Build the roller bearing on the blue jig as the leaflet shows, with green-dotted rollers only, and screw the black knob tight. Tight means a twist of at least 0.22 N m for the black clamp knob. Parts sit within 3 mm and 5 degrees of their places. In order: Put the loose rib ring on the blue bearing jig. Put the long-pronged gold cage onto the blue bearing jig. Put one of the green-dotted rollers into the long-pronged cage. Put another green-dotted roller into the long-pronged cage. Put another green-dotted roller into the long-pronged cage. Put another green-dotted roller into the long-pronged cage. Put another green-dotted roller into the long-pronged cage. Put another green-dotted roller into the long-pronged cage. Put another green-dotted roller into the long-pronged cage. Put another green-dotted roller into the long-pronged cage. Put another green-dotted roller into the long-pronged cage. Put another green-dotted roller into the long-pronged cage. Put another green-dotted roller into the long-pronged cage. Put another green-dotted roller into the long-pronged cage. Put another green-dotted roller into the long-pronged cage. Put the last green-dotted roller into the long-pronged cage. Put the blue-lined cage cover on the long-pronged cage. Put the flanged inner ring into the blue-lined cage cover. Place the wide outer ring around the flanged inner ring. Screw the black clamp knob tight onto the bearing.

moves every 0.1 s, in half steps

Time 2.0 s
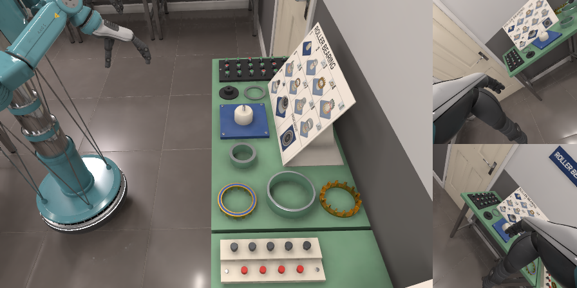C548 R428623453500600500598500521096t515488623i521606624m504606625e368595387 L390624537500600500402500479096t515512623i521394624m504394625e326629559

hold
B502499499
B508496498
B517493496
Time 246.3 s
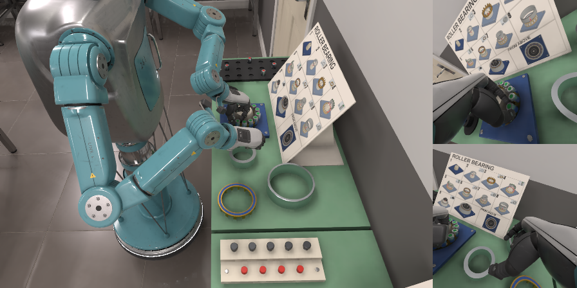C548 R514660398500590544600500501042t515507624i515586625m507544574e430644344 L511676443500600499414500448010t515471623i516436624m506455563e489622503

R504508499514496501500 L502468496496502498500t500508501i499485501m500501504
R503510497517496501500 L501478489485510495500t500514501i500483501m500500506
R502510496517496501500 L502490485476516491500t500518501i500484500m500500506
R503510497517496501500 L502498485472518490500t500515500i500490500m500500506e503500543
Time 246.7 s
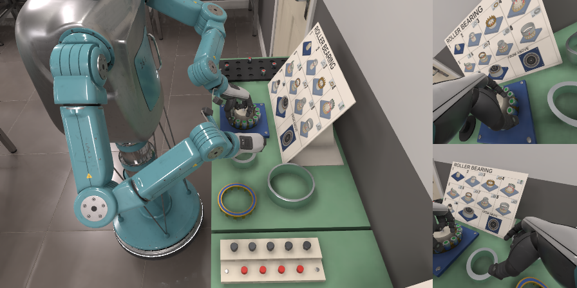C548 R515662398498584554600500504042t515507624i515586625m507544574e428645344 L512672440504599488411498455035t515486624i515417625m506456569e490621507

R501510499517496501500 L502502485471520491500t500509500m500501505
R501510499518496500500 L502502485471520491500
R501516499516496500500 L501502486471520491500m500500502
R501526499508498501500 L502502485471520491500
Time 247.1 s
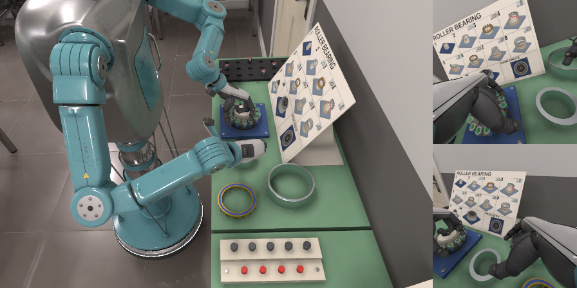C548 R515665398496577563600500507042t515507624i515586625m507544574e426645345 L512672436507594467405496469042t515492624i515414625m506456574e490622516

R501532499 L502502485469520490500
R501534499 L504502486469520490500
R500532500500500500500 L504502486471520491500e490510546
R500528500 L502502485471520491500e489510542
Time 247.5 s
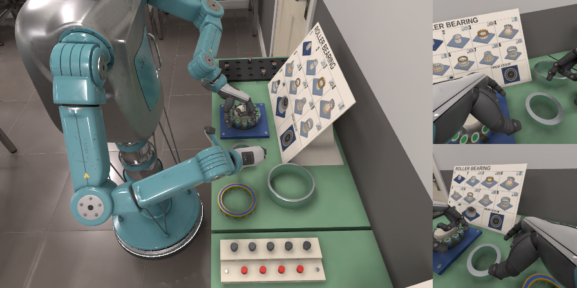C548 R515671398496577564600500507042t515507624i515586625m507544574e424647347 L513672432506584447401498484042t515492624i515414625m506456574e488625525

R500522500 L504506483474518491500e487514533
R500516500 L502514485479512494500e486516520
R500510500 L504514489486508496500e490514509
hold
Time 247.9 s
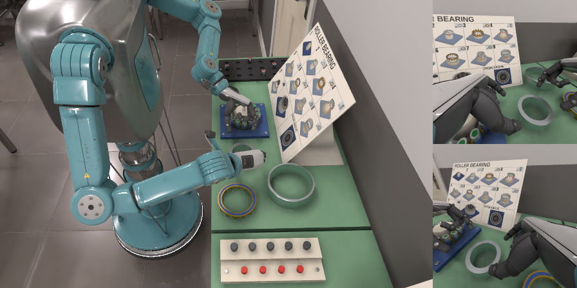C548 R515674398496577564600500507042t515507624i515586625m507544574e424648348 L513674429505577436400500493042t515492624i515414625m506456574e485628530

hold
L500500500
hold
B500499500
B499492500
B496479500
